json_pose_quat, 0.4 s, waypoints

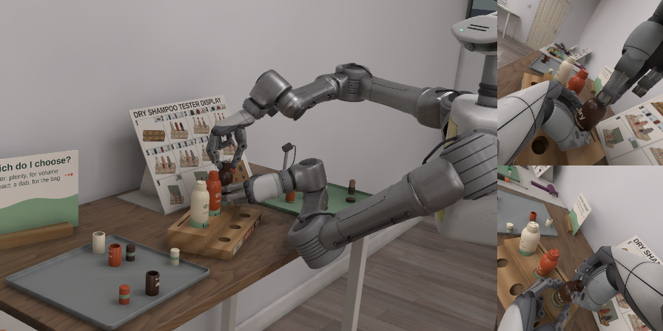R 674 -114 1003, -1 0 -100, 93 36 -1, 18, tips 16 33 134, 26 68 135, 6 67 135, -11 46 60. L 669 -110 927, 91 -18 -37, -19 -98 0, 38, tips 14 -23 134, 26 -77 136, 6 -78 135, -11 -47 60. Base. Camera 214 1503 1497, 23 -93 -28, -96 -26 7
{"right": {"position": [0.674, -0.114, 1.003], "rotation": [0.001, -0.568, -0.823, 0.003], "gripper": 0.018, "thumb": [0.016, 0.033, 0.134], "index": [0.026, 0.068, 0.135], "middle": [0.006, 0.067, 0.135], "ring": [-0.011, 0.046, 0.060]}, "left": {"position": [0.669, -0.110, 0.927], "rotation": [0.053, 0.824, -0.080, 0.558], "gripper": 0.038, "thumb": [0.014, -0.023, 0.134], "index": [0.026, -0.077, 0.136], "middle": [0.006, -0.078, 0.135], "ring": [-0.011, -0.047, 0.060]}, "base": [0.000, 0.000, 0.000]}

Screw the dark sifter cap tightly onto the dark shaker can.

{"right": {"position": [0.674, -0.113, 1.003], "rotation": [0.000, -0.860, -0.511, 0.003], "gripper": 0.004, "thumb": [0.017, 0.052, 0.128], "index": [0.024, 0.057, 0.132], "middle": [0.006, 0.060, 0.132], "ring": [-0.011, 0.045, 0.061]}, "left": {"position": [0.670, -0.110, 0.926], "rotation": [0.054, 0.825, -0.076, 0.557], "gripper": 0.023, "thumb": [0.015, -0.039, 0.130], "index": [0.024, -0.069, 0.133], "middle": [0.007, -0.070, 0.133], "ring": [-0.011, -0.045, 0.060]}, "base": [0.000, 0.000, 0.001]}
